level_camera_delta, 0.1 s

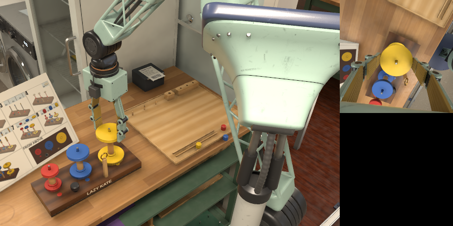R -179 838 970, 0 100 0, 82 0 -57, 94. Base. Camera 1012, 2 62 79, 100 -4 0

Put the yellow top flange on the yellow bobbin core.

R500509500500500500490
